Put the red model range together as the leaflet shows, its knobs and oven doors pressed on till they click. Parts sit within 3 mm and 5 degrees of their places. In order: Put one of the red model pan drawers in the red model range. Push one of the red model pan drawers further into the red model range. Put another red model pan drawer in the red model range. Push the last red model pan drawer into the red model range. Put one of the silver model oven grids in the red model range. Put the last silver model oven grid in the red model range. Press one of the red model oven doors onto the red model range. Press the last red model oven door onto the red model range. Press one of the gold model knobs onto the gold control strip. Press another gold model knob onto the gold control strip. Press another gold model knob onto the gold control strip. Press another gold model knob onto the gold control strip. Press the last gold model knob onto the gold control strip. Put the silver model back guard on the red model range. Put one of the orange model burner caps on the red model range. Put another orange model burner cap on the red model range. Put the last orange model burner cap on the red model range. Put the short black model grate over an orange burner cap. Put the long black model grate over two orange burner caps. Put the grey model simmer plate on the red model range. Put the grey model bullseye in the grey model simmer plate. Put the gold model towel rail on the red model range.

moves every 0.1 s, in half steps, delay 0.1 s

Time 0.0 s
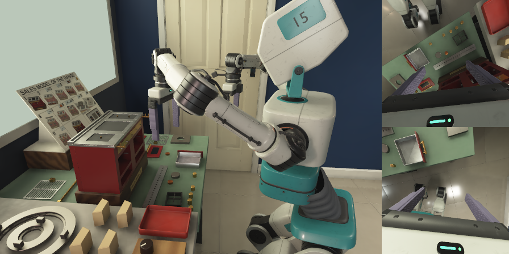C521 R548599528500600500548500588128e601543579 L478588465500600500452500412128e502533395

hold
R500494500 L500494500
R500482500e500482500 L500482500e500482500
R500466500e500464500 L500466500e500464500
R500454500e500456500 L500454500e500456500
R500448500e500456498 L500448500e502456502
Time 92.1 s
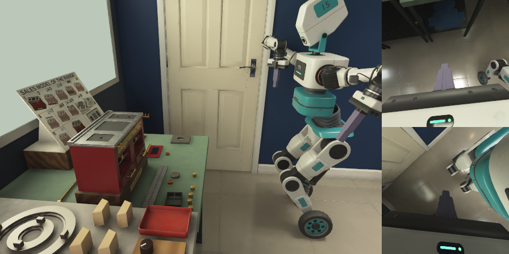C521 R644593660500600500560500420000e649528735 L636594454461592506514500599000e719540499

B486500500
B493500500
B499500501
B503500505
B505500511
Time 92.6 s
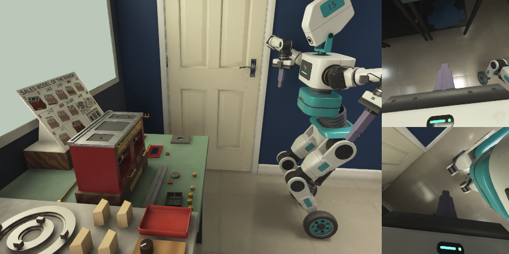C521 R651593659500600500561500420000e655528734 L642594454461592506513500599000e725540498

B507500517
B510501524
L502500498 B513501530
B515500535
B517500541
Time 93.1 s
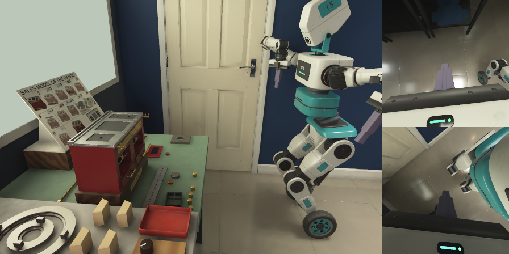C521 R643594655500600500566500425000e642528730 L650594449461592503506500600000e729540500

R500500500 B520501546
B523501551
L500502500 B525501556
B526502561
B528502565
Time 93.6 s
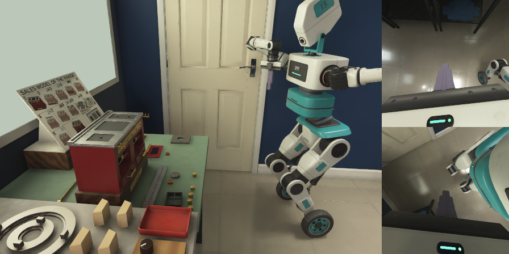C521 R626594643500600500579500439000e612528717 L671594442461592496487500599000e740540506

R500500498 B529502568
L500500500 B531502571
B532502575
B534502578
B535503580
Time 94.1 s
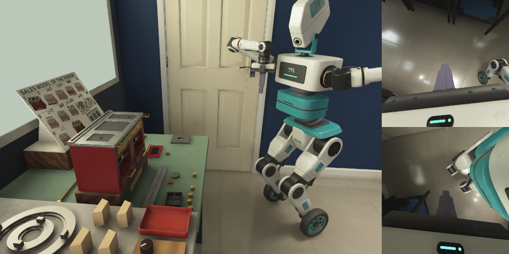C521 R607594620500600500592500462000e573528687 L704594439464592485461500592000e753540519

B535503581
B535503582
L502500500 B536502583
B537502584
B536503583
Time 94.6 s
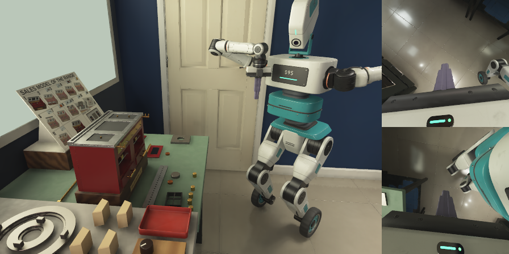C521 R593594588500600500600500493000e540528641 L741594446470592475435500576000e763540538

B536503582
B535503582
B535503581
B534502578
B533502575
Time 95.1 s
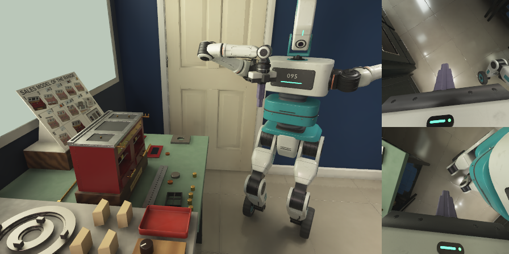C521 R589594553500600500597500524000e522528587 L775593465480592467414500551000e766540558

R500500500 B531502573
B530502570
B529502566
B527502562
L500500498 B525501558
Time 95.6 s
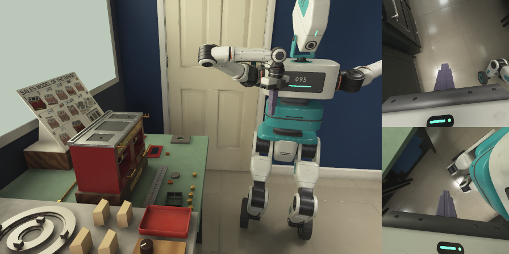C521 R595594523500600500587500550000e521528537 L798594489489592462403499526000e764540577

B523501553
B521501548
B518501543
L500500500 B516500537
L498500500 B514500531
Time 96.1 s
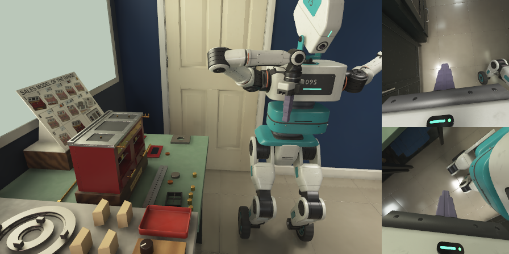C521 R604594502500600500575500566000e529528502 L810594510497592461400499506000e760540589

R498500500 B511500526
B508500520
L500500500 B506500513
B504500507
B505500502
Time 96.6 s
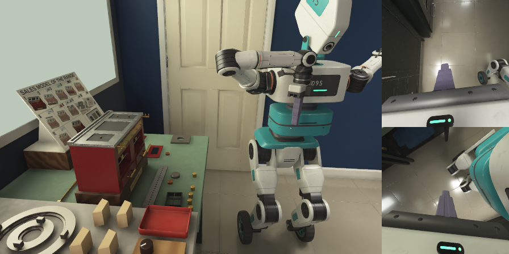C521 R610593494500600500569500573000e535528487 L814594520501592461400499497000e757540594

B514500500
L500500498 B529500500
B543500500
B551500500
B550500501
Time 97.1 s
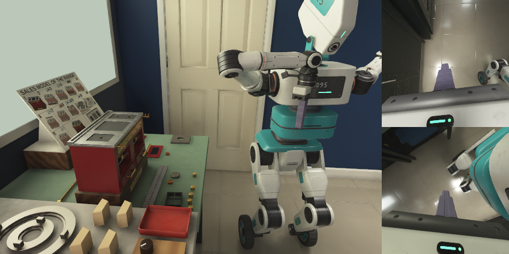C521 R610593482500600500568500573000e536528475 L814594508501592461400500497000e757540583

B542500501
B529500500
B513500500
B502500497
B501500492
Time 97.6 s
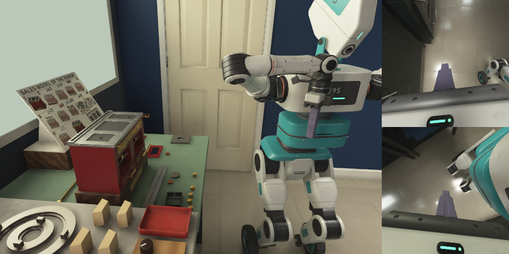C521 R611594462500600501568500573000e536528455 L815594488501592462400500497000e758540563

B505500486
B509500479
R498500500 B512500473
L500500498 B515500468
B518500462
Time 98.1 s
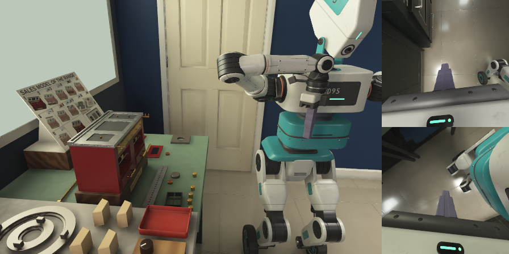C521 R607593461500600500573500569000e532528458 L813594474498592461400499503000e760540552

B520499456
B522499451
L498498500 B523499447
B525499442
B528498437
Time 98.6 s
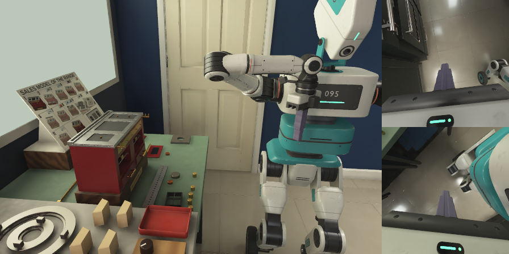C521 R596593457500600500584500555000e521528467 L800594433492592462402499520000e762540519

L498500498 B530498433
B531498430
B532498427
B533497424
B534497422
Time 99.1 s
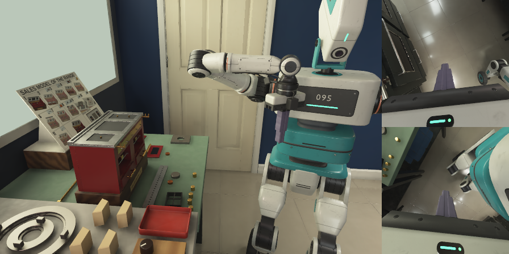C521 R577593454500600500595500531000e508528483 L769594378482592466411499545000e754540471

B535497420
B536498418
B536498417
L498500500498502500500 B536497417
R500500502 B537497417
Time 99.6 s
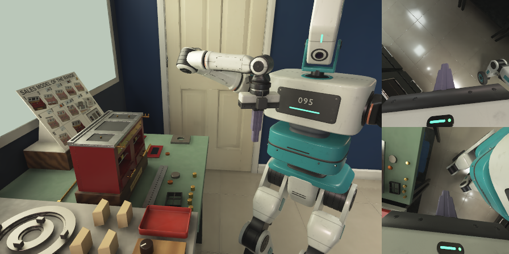C521 R556593457500600500600500500000e499528506 L714594326472592473429499570000e729540419

L500498500500500500500 B537497417
B536497417
B535497419
B534498421
B534498423
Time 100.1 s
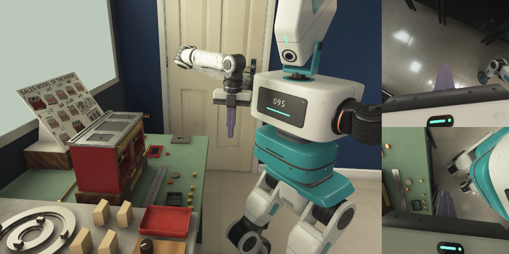C521 R535593467500600500595500469000e497528531 L644594292465592483455499590000e688540375

B533498425
B531498429
B529498432
B528498436
L502500500 B527498440
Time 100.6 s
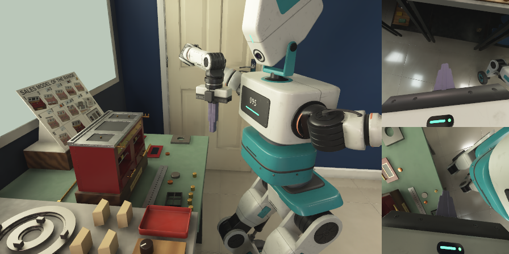C521 R521593481500600500582500443000e502528553 L576594282462592494482499598000e642540350

B524499445
R500500500 B522499450
B520499455
B518499460
L502500500 B515500465
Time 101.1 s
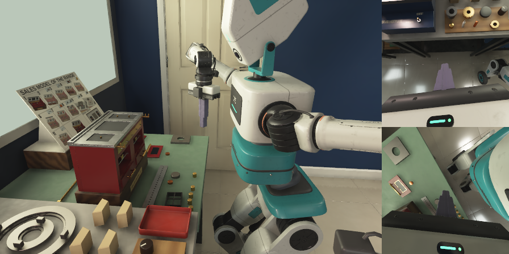C521 R513593493500600500569500428000e509528568 L527594287461592502503499600000e604540340

B512500471
B510500477
B507500484
R500500498 L502500500 B504500490
R500500498
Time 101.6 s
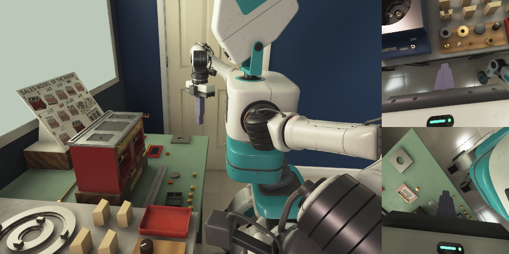C521 R510594500500600500561500421000e514528575 L503594294462592506513500599000e585540338

hold
hold
hold
hold
R498492500498508500538 L504488506498504500500
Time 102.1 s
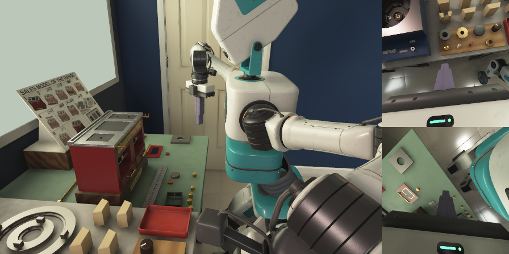C521 R510594500500600500561500421000e514528575 L502594294462592506514500599000e585540339

R494486504494520500500 L505476518494510498500
R483484513488536499500 L499468548492518495500
R468488522484550499500 L489468577490524495500
R456500531480558497500 L481476595490526495500
R445512538480562495500 L475484603490524495500
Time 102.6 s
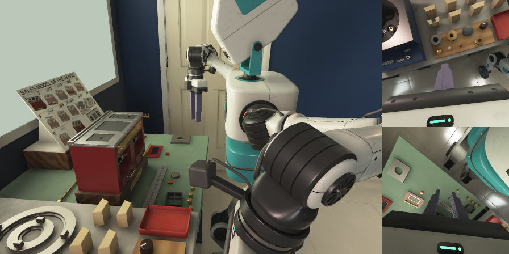C521 R505590503500599490533491406038e521531581 L500587307465594505529506596000e587537341

R439520544481562491500 L471490608492524493500e498502498
R435526546481562491500 L471494608494522494500e489518485
R431532547481562489500 L469496606494522496500e481508485
R430536549479560485500 L469498606494522496500e471492486
R428542549479560483500 L467500608494522496500e459490481
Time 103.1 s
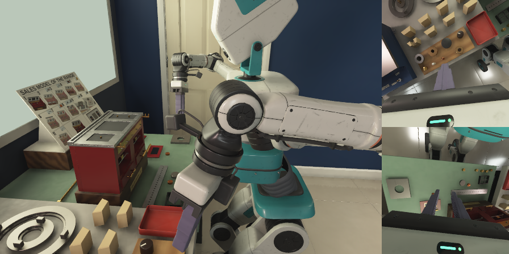C521 R487597516499596471473472408038e533543593 L493585336471596503549512586000e586536341

R429544547479558481500 L465500606494522496500
R429546545479558479500 L465502606494524496500
R429548545480558477500 L467504606496524496500
R431550541480556475500 L467506600496526494500
R433550538480554473500e478514493 L470504590496526494500
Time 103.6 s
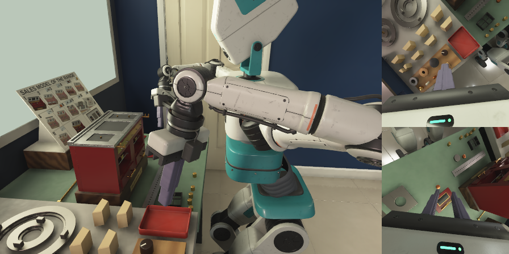C521 R467610529498588453423468445038e536552596 L483585365477597502567515573000e569533334

R436552532480554471500 L478504565496522496500
R440550526478552468500 L487504537498516498500
R451550515478550468500 L495500518500510500500
R462546503482544471500
R476532494488532477500
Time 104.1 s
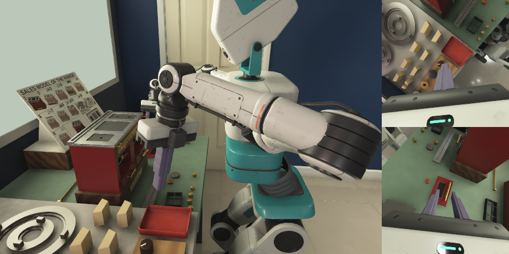C521 R451624536496578437401490494038e528558592 L479586378480598502578515561000e551535331

R489520491491520485500
R496510494494510494500
hold
hold
hold
hold
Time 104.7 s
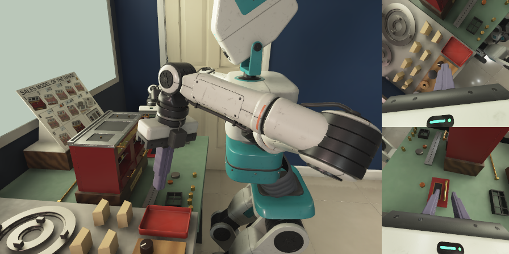C521 R449628534495574433400500508038e525561591 L479586378480598503578514561000e551535330

R498506494
R499514486502500500500
R500524478
R498530474
R498530474
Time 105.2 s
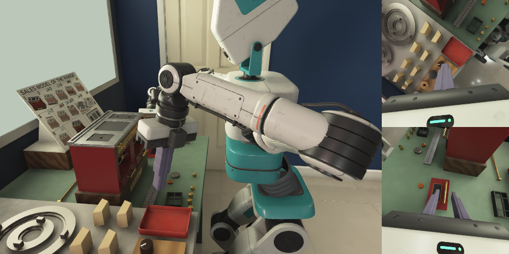C521 R449632531495575434400500508038e524562590 L479586378480598503578514561000e551535330

R498526476
R499518484
R501510492
R500504496
hold
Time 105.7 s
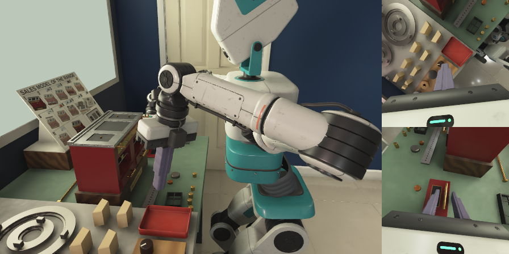C521 R448637526495575434400500508038e522565589 L479586378480598503578514561000e551535330

hold
hold
R500500500500500500462
hold
hold
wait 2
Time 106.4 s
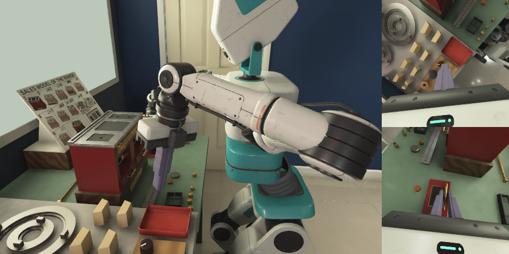C521 R448637526495575434400500508008e521565589 L479586378480598503578514561000e551535330

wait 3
R500492500
R500482502
R500466502
R500454500
R500448498
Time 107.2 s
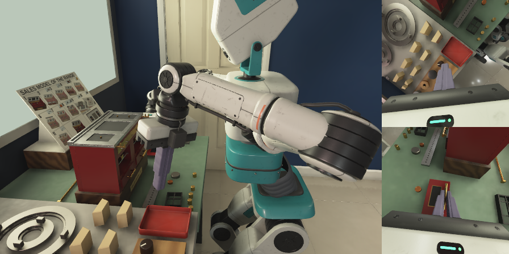C521 R448634526495575434400500508008e522563589 L479586378480598503578514561000e551535330

R500452500
R500464500
R500476500
R502488500
R500496500
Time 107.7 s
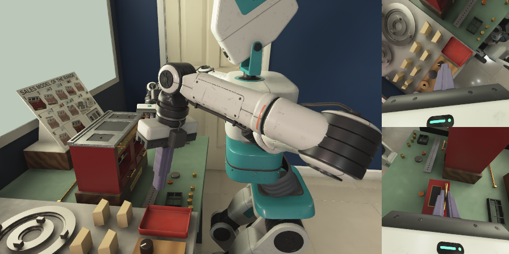C521 R448623526495575434400500508008e523559590 L479586378480598503578514561000e551535330

hold
hold
hold
R500490500e498486500 L500492500e498488500
R500476500e498470500 L500478500e498474500
R500462500e500458500 L500462500e500460502
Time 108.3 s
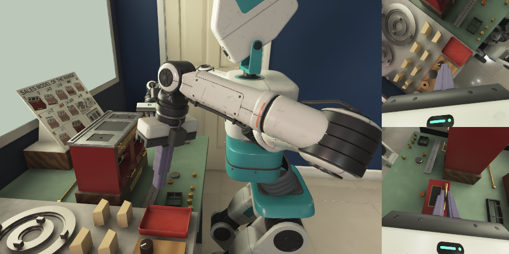C521 R448621526495575434400500508008e523558590 L479584378480598503578514561000e551534330

R500452500e500456500 L502452500e498456502
R500442502e502452500 L500444500e498452502
R502448502e500452500 L500450500e498454502
R500456500e500458500 L500458500e498458500
R500458498e500460500 L500458500e498458500
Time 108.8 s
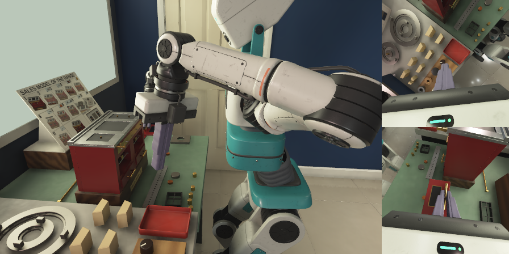C521 R448607526495575434400500508008e524545590 L479571378480598503578514561000e551522331

R500458500e500456500 L500458500e500456500
R500462500e498458500 L500464500e500456500
R500474500e498468500 L500476500e500466500
hold
hold
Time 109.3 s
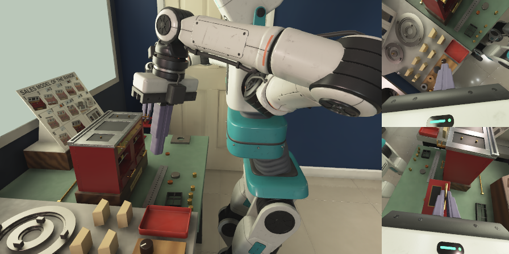C521 R448598526495575434400500508008e523534590 L479562378480598503578514561000e551511330

hold
hold
hold
R517496493498498506500
R535496486495498514500
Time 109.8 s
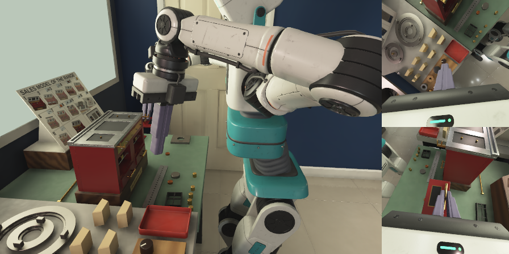C521 R449598526494575434400499507008e523534590 L479562378480598503578514561000e551511330

R560494472492496530500
R579488459489494547500
R578486447490494559500
R564484442492496566500
R546486439493498568500
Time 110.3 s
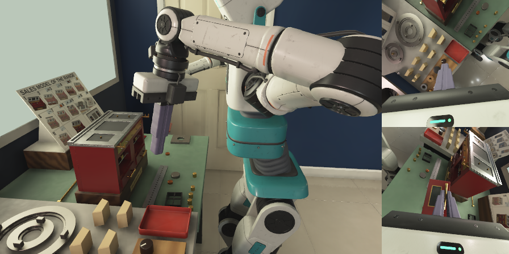C521 R466596516468562428409459505008e548537600 L479562378480598503578514561000e551511330

R532488442497500566500
R517492457501500548500
R504496474502502526500
R497502484503502516500e486496499 Le500500502
R501496480501500518500e482490501 Le500500502
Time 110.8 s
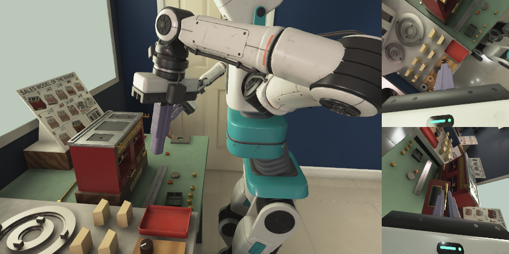C521 R472594504444541428436424506008e561540601 L479562378480598503578514561000e551511330

R506490474497498520500e480490499 Le500500502
R503496480501502516500e478494498 Le500502500
R499502486503504516500e478496500
R497502482505504520500e466504494
R493500455508506537500e431524487
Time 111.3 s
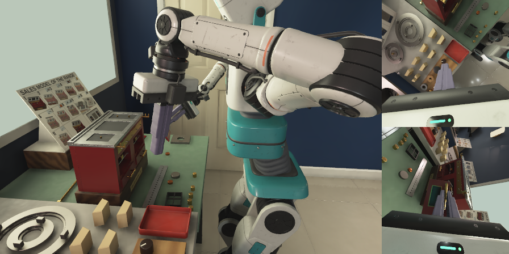C521 R472593499436532430450414506008e556538601 L479562378480598503578514561000e551511330

R485502433510512553500e388558470
R472510416512516557500e371604445
R460514407512516553500e385632420
R453512429507514539500e419604424
R448504462505508520500
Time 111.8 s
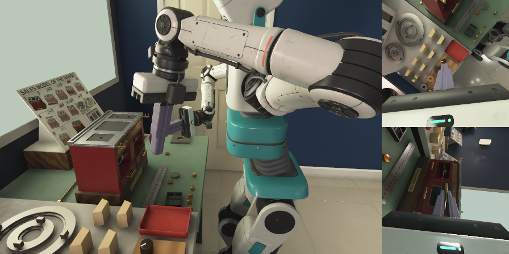C521 R465596479420505441494400500008e528558589 L479562378480598503578514561000e551511330

R455502487
R468498500500500502500
R482496501
hold
hold
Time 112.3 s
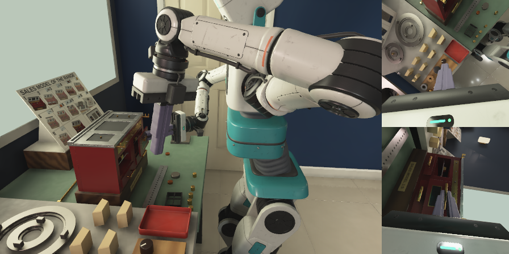C521 R456596476418501443500400499008e521564582 L479562378480598503578514561000e551511330

R498498504502506506500
R496498506501512510500
R496498506501510508500
R494500504502506506500
R492500501
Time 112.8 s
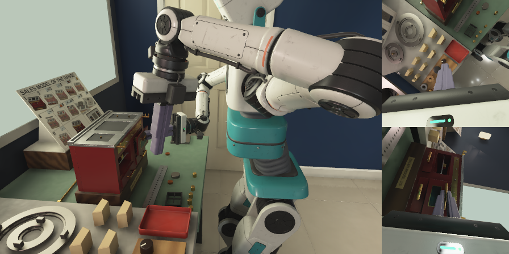C521 R455596477415497448505400498008e520567580 L479562378480598503578514561000e551511330

R492500499
R494500498
R496502494
R499504492
R500506494
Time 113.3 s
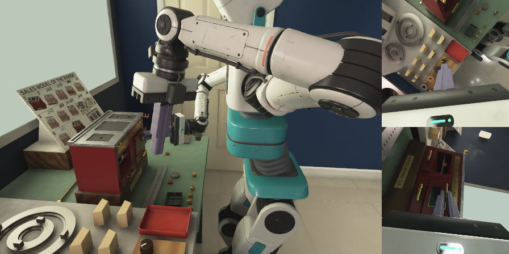C521 R453597476414496448506400498008e520568579 L479562378480598503578514561000e551511330

R498502498500496500500
R496502502500490500500
R494502502500490498500
R494502502
R494502502
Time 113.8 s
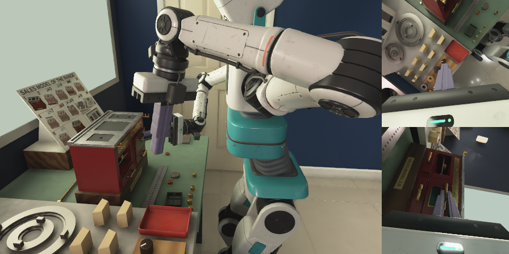C521 R452597476417496444505400499008e520566580 L479562378480598503578514561000e551511330

hold
hold
hold
R494504502
R488504503
R484506503
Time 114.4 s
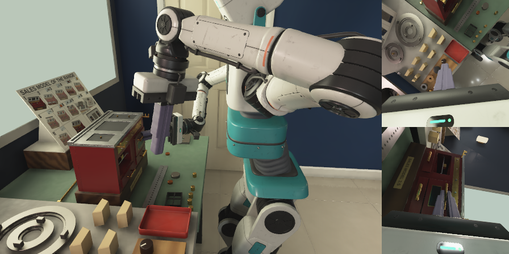C521 R452597476417496444506400499008e520566581 L479562378480598503578514561000e551511330

R482508505
R478510504502500498500
R474510504
R474512504
R472512506
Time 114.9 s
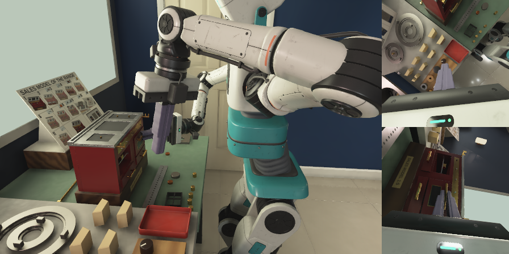C521 R451596477418495442507400499008e520566581 L480562378479598503578515561000e551511330

hold
hold
R490506503500502498500
R488510505502504498500
R490510505
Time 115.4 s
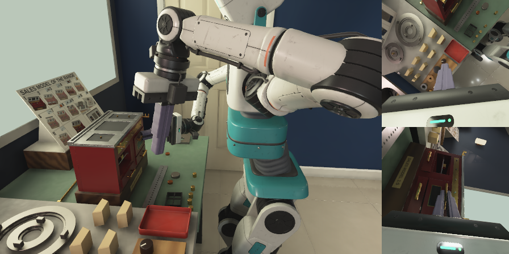C521 R451596477419495442507400499008e520565581 L480562378480598503578514561000e551511330

R494508506500504496500
hold
R496508506
hold
hold
R500500500500500500500
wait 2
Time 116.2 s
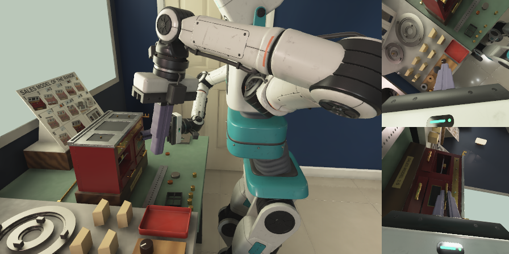C521 R451596477419495442506400499008e521566581 L479562378480598503578514561000e551511330

hold
R500500500500500500510
R500500500500500500509
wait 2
R502502504
R505506510500502498500
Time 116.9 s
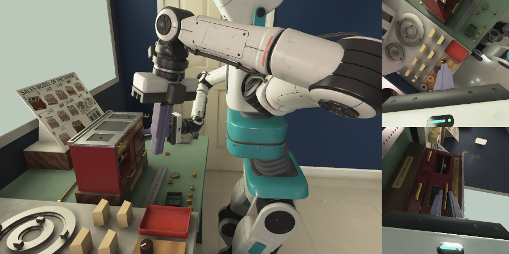C521 R451596477419495442506400499017e521566581 L479562378480598503578514561000e551511330

R515508517502504496500
R528506524
R538502525500500500500
R535502522
R523502516
